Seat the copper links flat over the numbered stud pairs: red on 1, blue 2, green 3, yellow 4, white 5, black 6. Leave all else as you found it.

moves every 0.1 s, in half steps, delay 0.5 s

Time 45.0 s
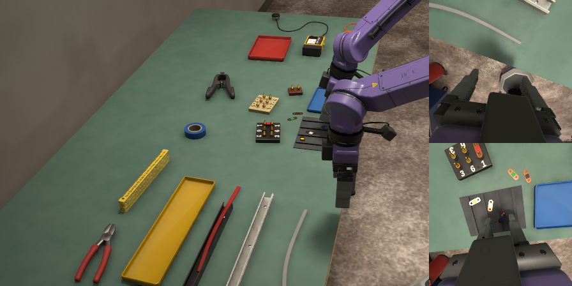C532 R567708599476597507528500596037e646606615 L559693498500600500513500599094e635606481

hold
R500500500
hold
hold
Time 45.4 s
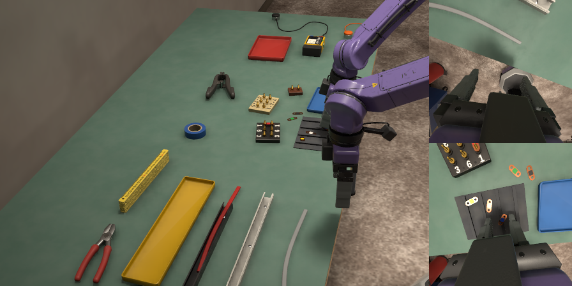C532 R567710599475597507528500596037e645607615 L559693498500600500513500599094e635606481

R501512502500500500497
R501522502
R501528502
R498526501e487512505
R500522500e489510508
R500516500e490508512
Re493504508
hold
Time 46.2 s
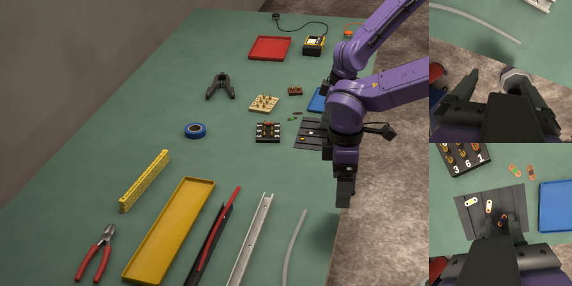C532 R567712599475597507528500596034e644608614 L559693498500600500513500599094e635606481

hold
hold
hold
R500504500500498500492
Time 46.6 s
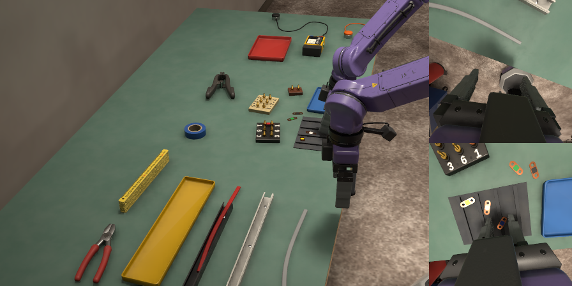C532 R567716599475597507528500596034e642610616 L559693498500600500513500599094e635606481

hold
hold
R500504500500500500500
R500504500500500500496
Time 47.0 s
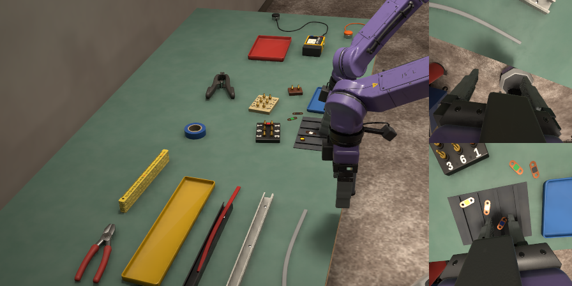C532 R567716599475597507528500596034e642610616 L559693498500600500513500599094e635606481

hold
hold
R500504500500500500496
hold
